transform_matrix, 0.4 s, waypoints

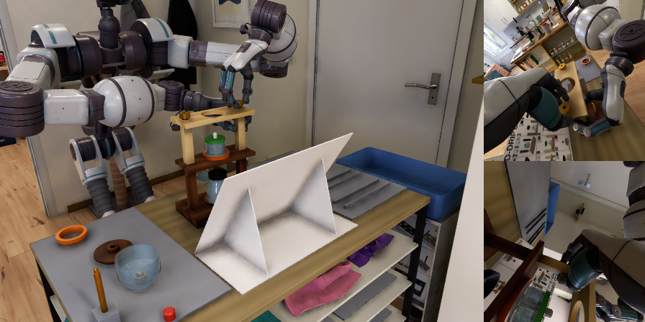R 681 129 248, 96 -8 -26, 8 100 1, 18, tips 21 38 152, 30 75 154, 6 76 155. L 689 128 330, -1 1 -100, -14 99 1, 34, tips 22 -31 153, 34 -86 155, 9 -85 155. Base. Camera 1548 -568 588, -72 58 -38, 64 77 -3
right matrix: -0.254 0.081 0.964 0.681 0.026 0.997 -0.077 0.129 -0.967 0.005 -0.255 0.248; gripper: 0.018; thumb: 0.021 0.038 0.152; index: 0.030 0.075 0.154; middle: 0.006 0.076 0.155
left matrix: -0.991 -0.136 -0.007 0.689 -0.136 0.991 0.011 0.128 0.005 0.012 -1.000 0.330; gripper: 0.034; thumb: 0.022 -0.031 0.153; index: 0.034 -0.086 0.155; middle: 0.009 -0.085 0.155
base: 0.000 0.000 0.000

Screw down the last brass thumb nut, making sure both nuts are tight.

right matrix: -0.256 0.092 0.962 0.681 0.026 0.996 -0.088 0.128 -0.966 0.002 -0.257 0.246; gripper: 0.003; thumb: 0.025 0.071 0.139; index: 0.029 0.052 0.145; middle: 0.007 0.064 0.150
left matrix: -0.637 -0.771 -0.004 0.686 -0.771 0.637 0.004 0.128 -0.001 0.006 -1.000 0.330; thumb: 0.022 -0.030 0.154; index: 0.034 -0.085 0.155
